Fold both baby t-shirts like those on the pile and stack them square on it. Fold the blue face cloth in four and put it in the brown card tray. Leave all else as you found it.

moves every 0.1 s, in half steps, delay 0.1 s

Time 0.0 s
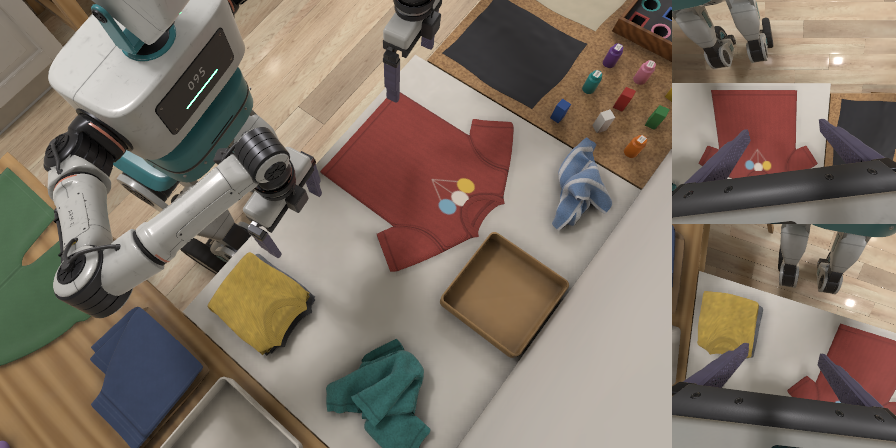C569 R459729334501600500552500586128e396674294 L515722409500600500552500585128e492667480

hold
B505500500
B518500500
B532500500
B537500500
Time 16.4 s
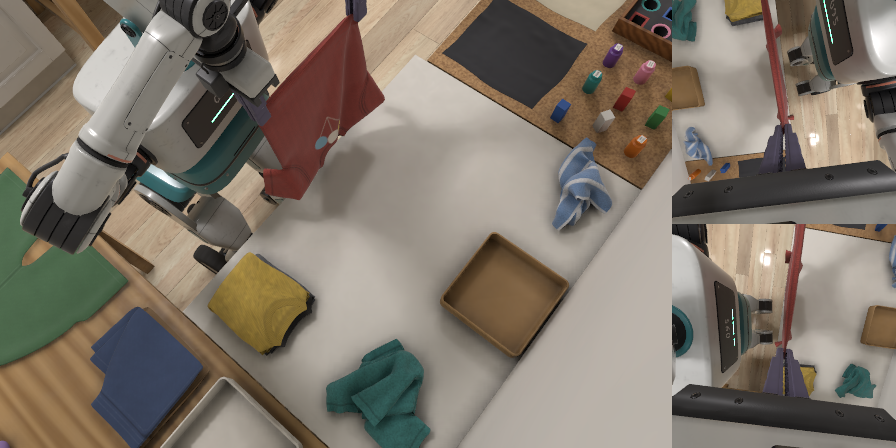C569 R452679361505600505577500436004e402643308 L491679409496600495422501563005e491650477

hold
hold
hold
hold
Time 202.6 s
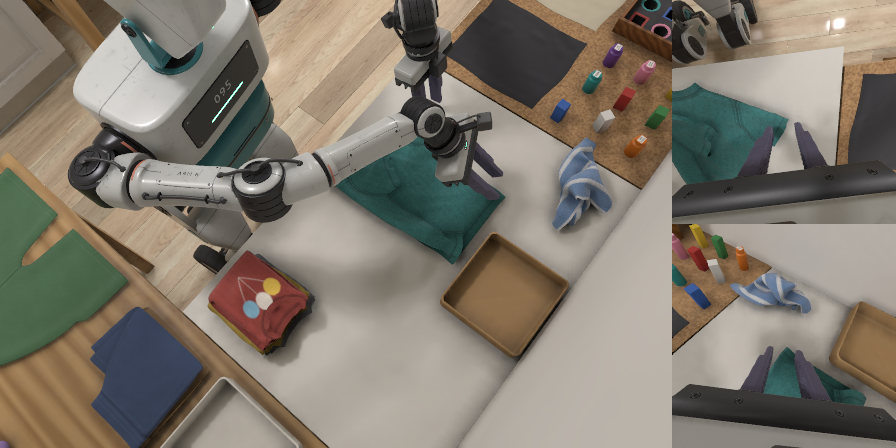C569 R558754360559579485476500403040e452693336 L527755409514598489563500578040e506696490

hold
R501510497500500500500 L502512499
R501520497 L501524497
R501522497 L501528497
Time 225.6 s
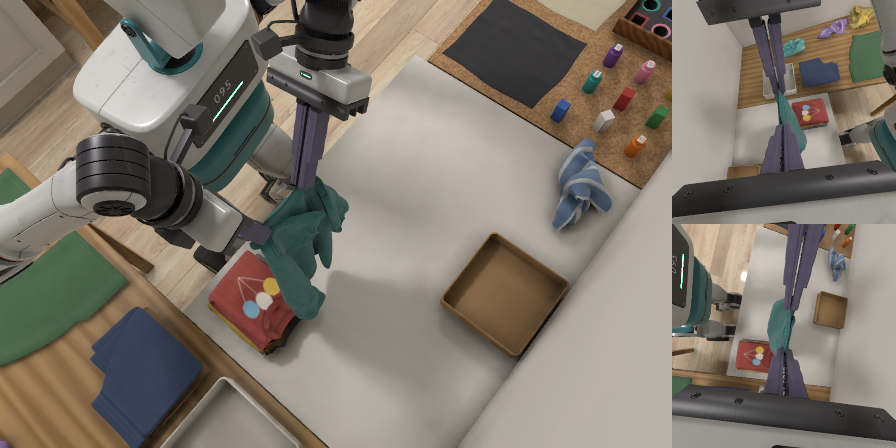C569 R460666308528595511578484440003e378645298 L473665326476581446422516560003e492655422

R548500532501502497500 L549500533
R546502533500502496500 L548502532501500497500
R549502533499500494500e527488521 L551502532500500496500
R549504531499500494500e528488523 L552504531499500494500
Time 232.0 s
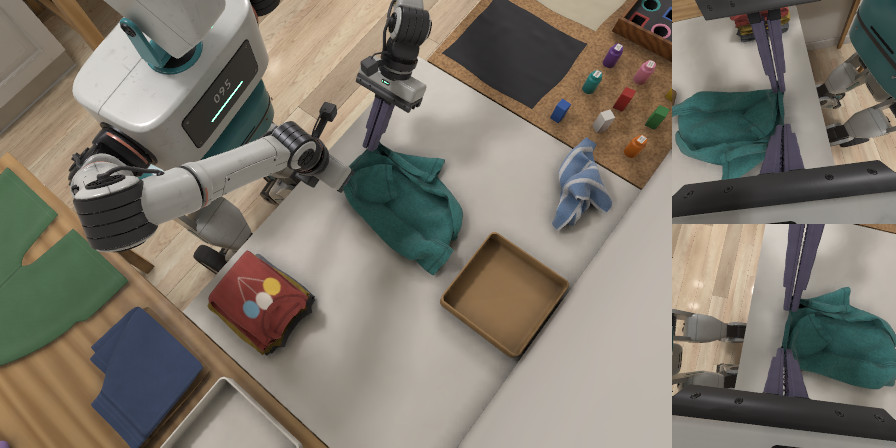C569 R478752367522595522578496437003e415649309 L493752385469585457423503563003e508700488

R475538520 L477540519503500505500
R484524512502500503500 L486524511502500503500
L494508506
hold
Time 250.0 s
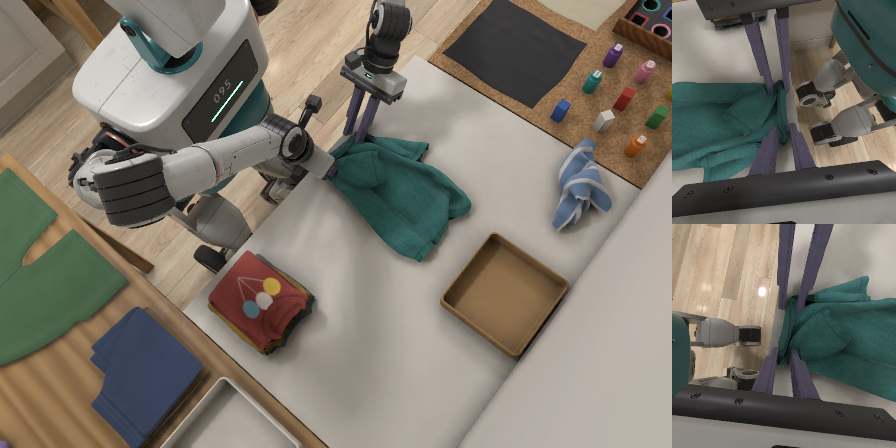C569 R469760379520595524577500437022e421648317 L483760396467585459422500563022e501704499

R482494516500500500504e492488514 L483494515500500500504
R489480509e487492498 L489480509
R498466501500500500508e481494484 L497464502500500500508
R503452498e475496475 L501452497
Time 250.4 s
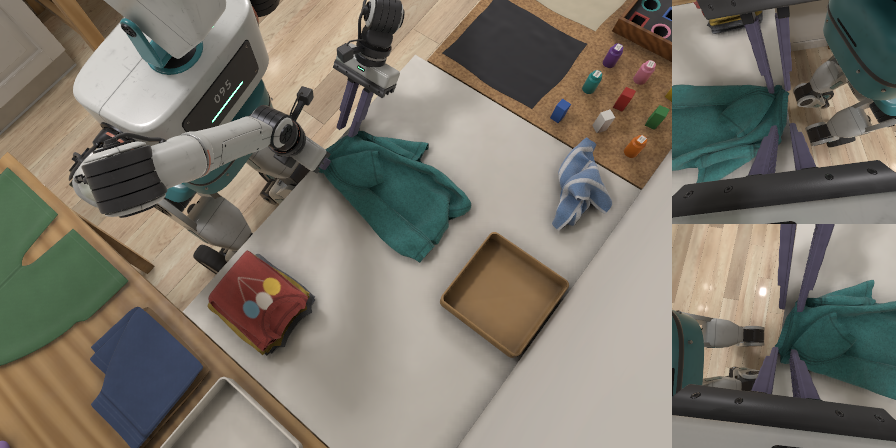C569 R466758381520595523577499437022e418645319 L481758399467585458422501563022e499704502

R506444494501500502511e473496472 L506444494500500500504
R517442485500500500500e476500473 L517442485
R531444474499500498503 L531444474499502498503
R550448460499500498500 L549448458e532478452
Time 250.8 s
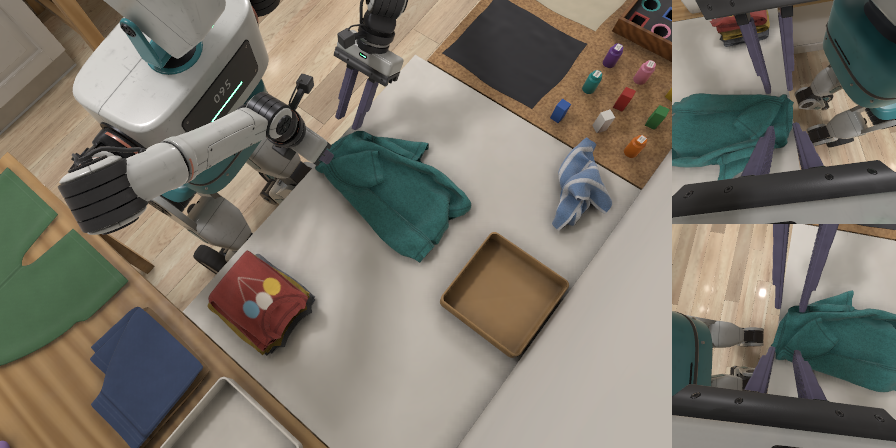C569 R469745379520595523577499437036e413644314 L483744396467585458422501563037e501701499

R565452446497500499504 L566450443499500498503e536472440
R574460438496500498500 L573458436
R573468436 L574470438498500497500
R572478437498500497500 L574482440497500495500
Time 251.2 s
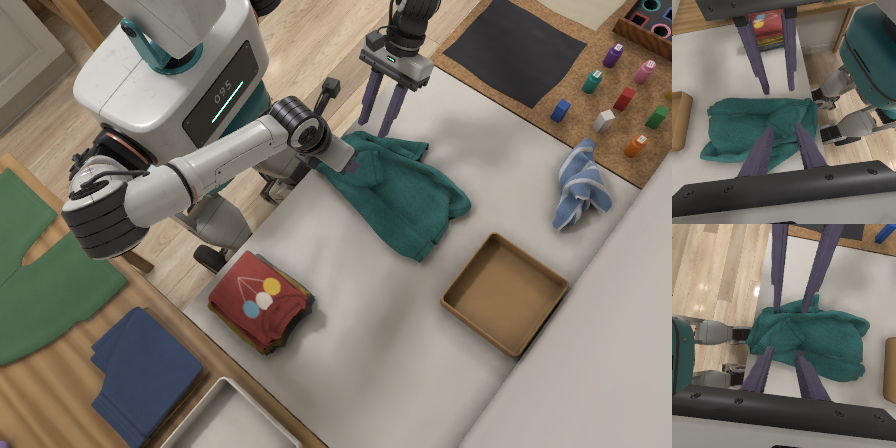C569 R483735367522595522577497437040e412649307 L497734384468585458423502564040e508696486

R567488437496500498500 L571490444499498494500
R564494437494500499500e522518498 L572494446500498493500
R565494434494500499500e524518501 L578494447500498493500
R566494428496500498500e525524499 L581496448501498494500
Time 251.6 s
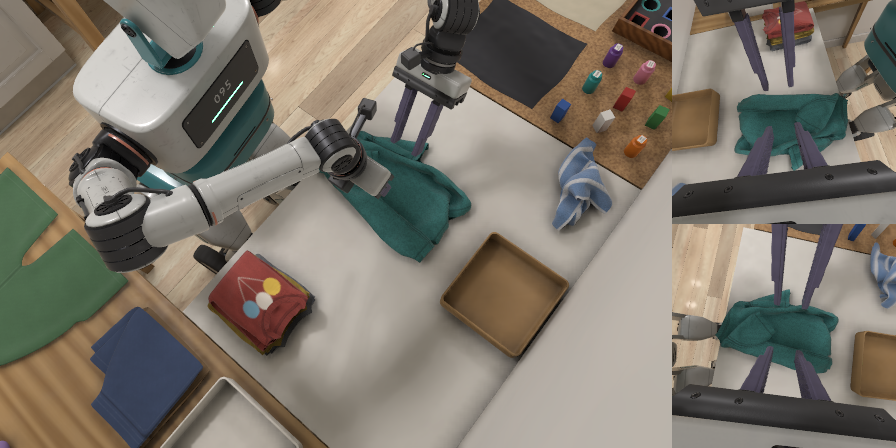C569 R498732353522595520578495437040e417655305 L514732372471586458423505563040e514694472

R566496424496502498500 L584498446502498492500
R567498421495502496500 L586498445
R562498426495500496500 L581498448500500493500
R538500455 L551502468
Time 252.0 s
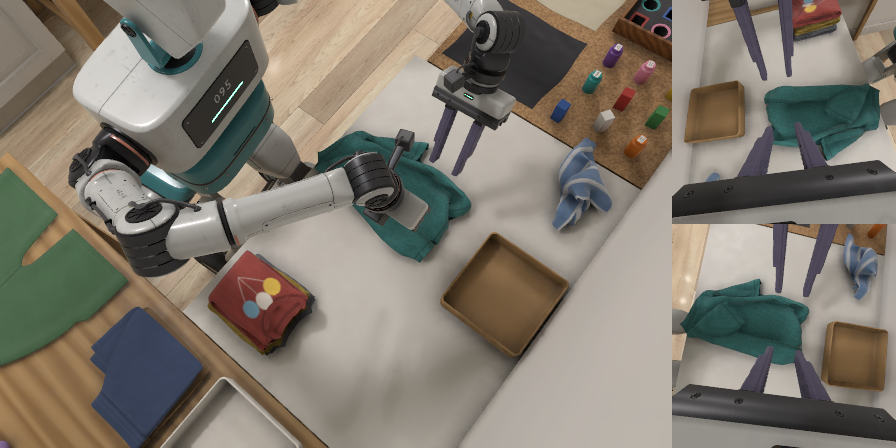C569 R512731336524596517577492437040e423661305 L532731360474587459423507563040e516692454

R512500485 L518500491
hold
hold
R501506502502500499497 L503506498501512494500
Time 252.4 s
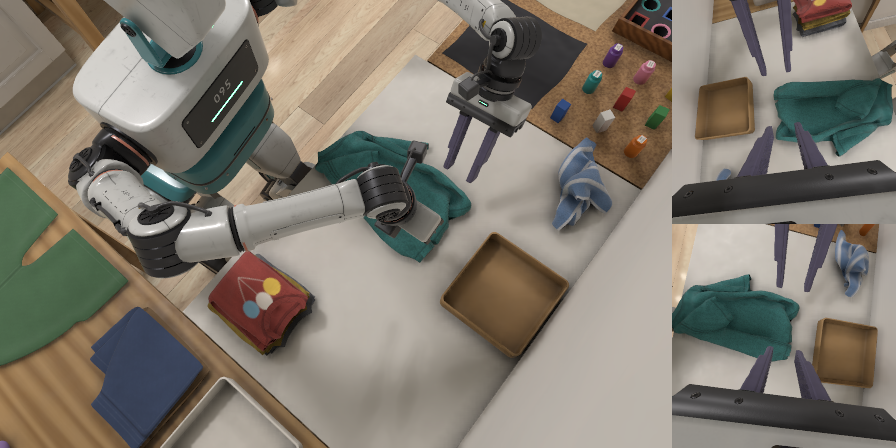C569 R515731332524596517577491437040e426664305 L536731357476588459423509563040e516691448

R502510503503500498494 L506512499503524489500
R502512503505500497500 L506514499504530488500
R502512503506500499491 L504514500504530488500
R502512503506500499500 L504512500502530487500
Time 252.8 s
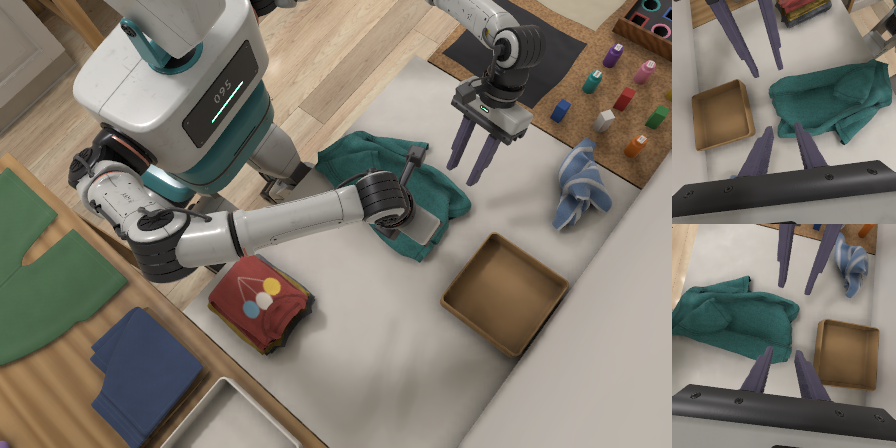C569 R516733333525595519577492437032e426665304 L537733357475590465437512576040e515691443

R502512503505500497496 L504512500502530487500
R502512503505500497500 L504512500504530488500
R501512502506500499497 L504512500504530488500
R500514504506500499500 L506514501504528488500
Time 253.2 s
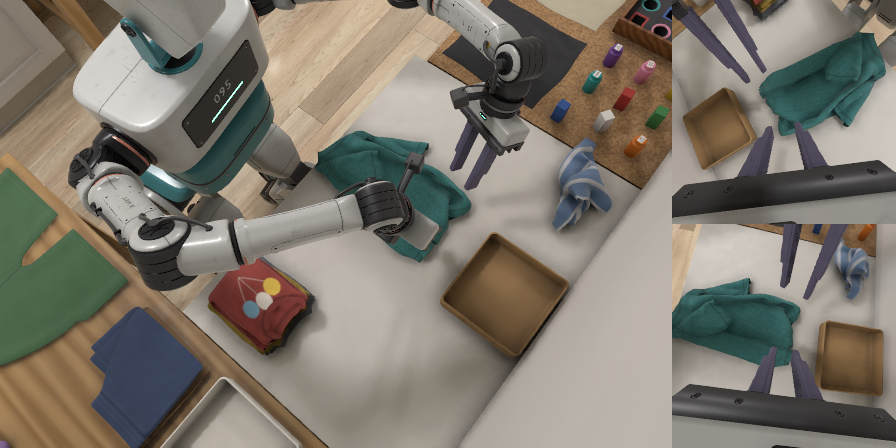C569 R516736333527593523577493437024e425667301 L538736357477593473457516589040e514690438

R500514504505500497497 L504514500504528488500
R502512503505500497500 L506512499502530487500
R502512503506500499497 L504512500502530487500
R500512504504500500500 L506512501504530488500
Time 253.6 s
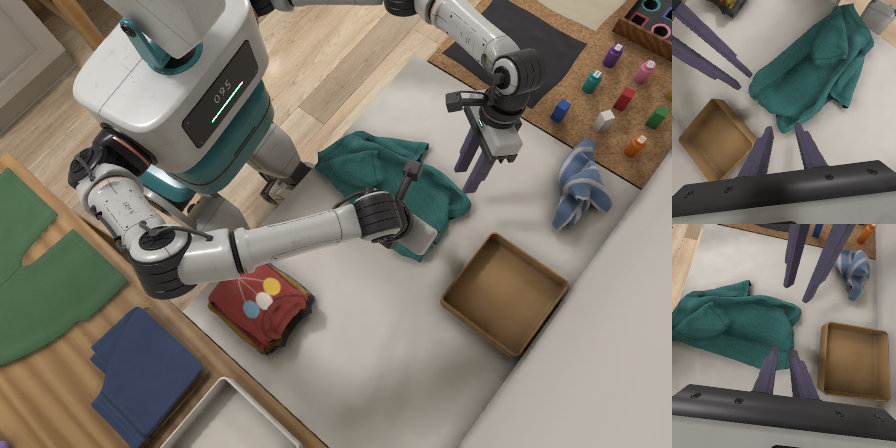C569 R517739334529592527577495436018e424669299 L539739357480596479480517597040e513690433

R502512503505500497497 L504512500504530488500
R501512502505500497500 L504512500503530486500
R501512502506500499497 L504512500502530487500
R502512503506500499500 L504512500503530489500
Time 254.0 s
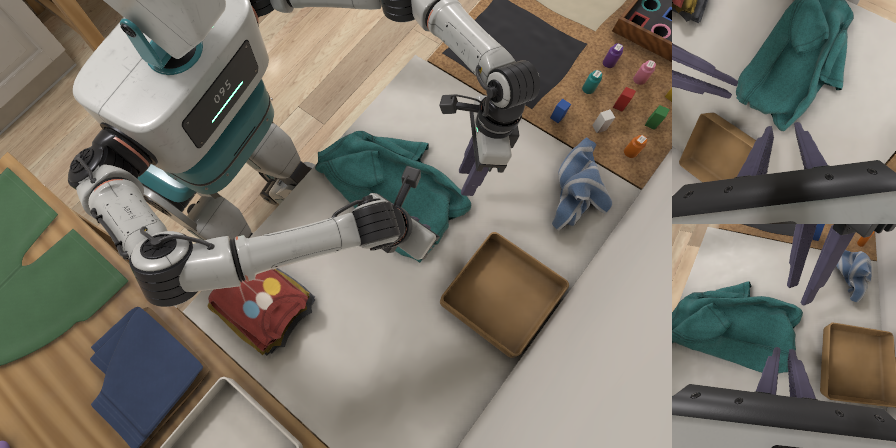C569 R517741335530591530577496436015e424672297 L540741357485598485501515599040e512690430

R502514503505500497500 L504514500504528488500
R502512503505498497500 L506514499504528488500
R502512503506498499496 L504512500503530489500
R502512503506500499500 L504512500503530489500
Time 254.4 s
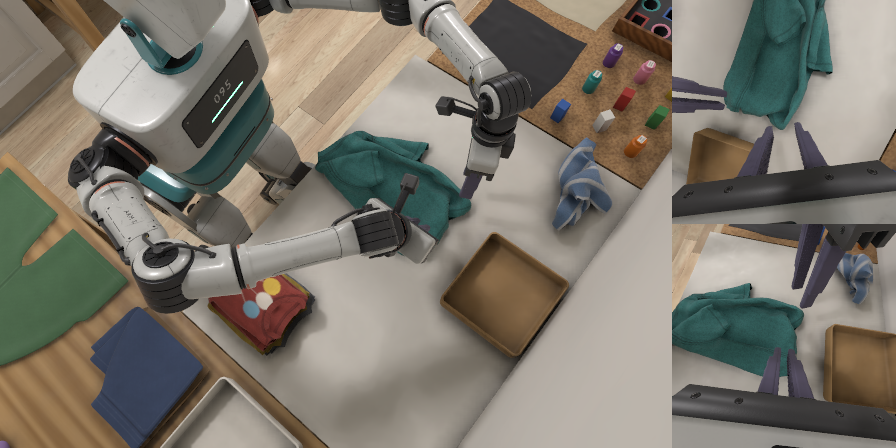C569 R517744335531588535578497437006e424675295 L542744357492599491528511595040e512690428

R500512504505500497500 L506512501503530486503
R500512504505500497500 L504512500503530486500
R501512502506500499494 L506512499503530489500
R501512502506500499500 L507512500503528489500
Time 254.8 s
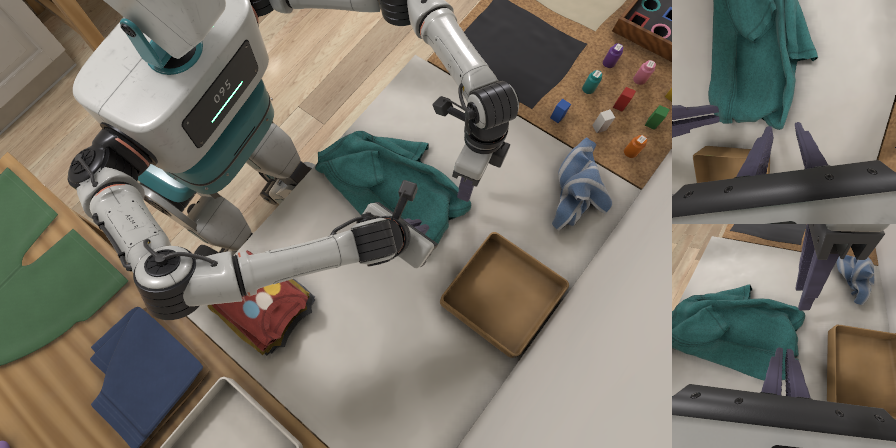C569 R518746336533587538577498437006e423678294 L542747357499600494548506588041e512690428

R501512502 L504512500503526489500
R501508502502500499500 L503506501502516492500
L501502502501506497500
L500500500
